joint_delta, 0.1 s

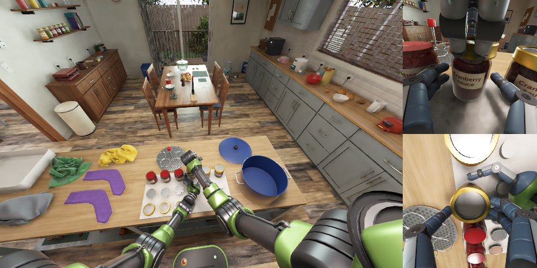R joints -27 21 71 -19 -58 -150, 610 10 983, -2 -1 -100, -100 -2 2, 64, tips 0 -40 145, 12 42 146, -12 40 147. L joints -28 8 41 164 -36 -73, 594 5 921, 99 4 -13, 4 -100 0, 76, tips 0 48 145, 12 -46 147, -12 -46 147. Torso joints 826. Base. Camera 115 -9 1834, 69 -8 -71, -11 -99 0

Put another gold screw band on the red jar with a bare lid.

R484524462395431707485t500509499i500491499m500494500 L506512484493498506501t500500500i500500500m500500500 B500500500
